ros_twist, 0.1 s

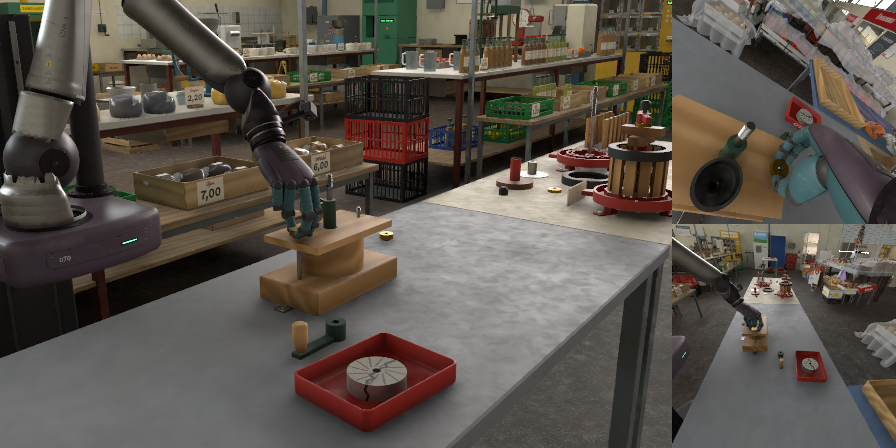R 427 223 130, -1 0 -100, 98 -22 -1, 20, tips 15 29 124, 24 64 125, 5 64 125, -10 43 55, -22 42 51. Base. Camera 1155 -554 446, -62 74 -28, 77 64 -1

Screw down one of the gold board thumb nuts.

twist: {linear: {x: 0.000, y: 0.000, z: 0.000}, angular: {x: -0.01, y: -0.01, z: -2.09}}
gripper: {position: 0.005}
thumb: {thumb_x: 0.000, thumb_y: 0.000, thumb_z: 0.000}
index: {index_x: 0.000, index_y: 0.000, index_z: 0.000}
middle: {middle_x: 0.000, middle_y: 0.000, middle_z: 0.000}
ring: {ring_x: 0.000, ring_y: 0.000, ring_z: 0.000}
little: {little_x: 0.000, little_y: 0.000, little_z: 0.000}
cmd_vel: {linear: {x: 0.000, y: 0.000}, angular: {z: 0.00}}
